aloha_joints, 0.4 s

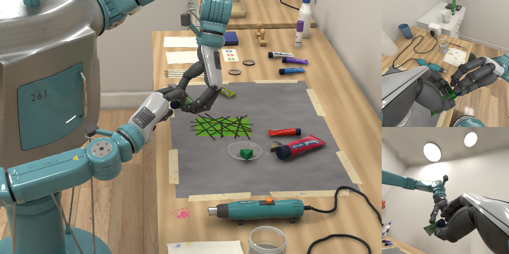R joints 68 28 -65 97 -13 26 100, 491 86 242, -16 94 -31, 34 35 87, 29, tips 15 24 125, 21 68 126, 4 67 125. L joints -35 136 54 108 125 -52 64, 490 120 235, -44 -51 -74, -86 2 51, 19, tips 15 -29 124, 23 -61 126, 7 -64 125. Torso joints 187. Camera 1338 -826 904, -57 65 -50, 75 66 0
[-0.612, 2.372, 0.936, 1.885, 2.190, -0.905, 1.115, 0.19, 0.015, -0.029, 0.124, 0.023, -0.061, 0.126, 0.007, -0.064, 0.125, 1.180, 0.488, -1.133, 1.690, -0.222, 0.462, 1.753, 0.30, 0.015, 0.024, 0.125, 0.021, 0.068, 0.126, 0.004, 0.067, 0.125, 0.187]

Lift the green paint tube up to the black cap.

[-0.612, 2.372, 0.936, 1.884, 2.191, -0.906, 1.115, 0.04, 0.017, -0.040, 0.121, 0.022, -0.053, 0.123, 0.006, -0.060, 0.123, 1.209, 0.405, -1.081, 1.516, -0.316, 0.769, 1.536, 0.30, 0.015, 0.025, 0.125, 0.021, 0.069, 0.126, 0.004, 0.068, 0.126, 0.187]
